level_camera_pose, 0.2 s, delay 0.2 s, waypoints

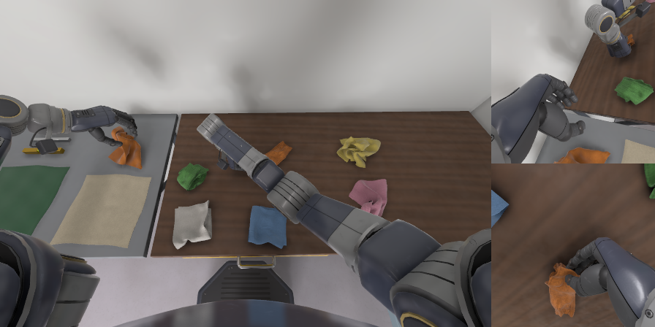R 36 636 402, 88 46 11, -46 89 -5, 3, tips 15 40 123, 22 58 126, 4 58 125, -14 56 122, -29 56 110. L -362 470 392, 19 97 15, -75 24 -61, 36, tips 15 -21 124, 21 -72 125, 4 -72 125, -12 -72 122, -28 -74 109. Base. Head 0 57. Camera 1471, 0 84 54, 100 0 0
R509659351588546511454589495003t500500500i500500500m500500500r500500500l500500500 L409618348519597515425524439036t500500500i500500500m500500500r500500500l500500500 B500500500 E500500

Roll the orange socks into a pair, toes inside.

R509658350587549511452587494024t500487501i499509499m500509500r501510499l501512499 Li501501500 B499500500
